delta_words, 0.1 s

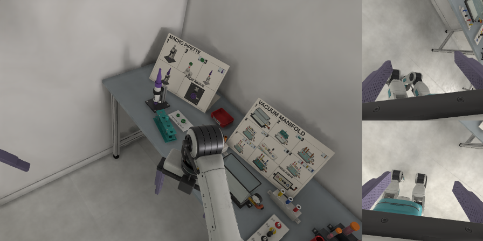R 115 679 333, 0 100 0, 91 0 -41, 128. L -381 782 429, 58 80 13, 81 -59 3, 128. Base. Camera 1154, 12 74 67, 99 -16 0

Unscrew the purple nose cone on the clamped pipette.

R right 0 L right 21 down 10 near 2 tipnear 1 cw 3 tipright 4
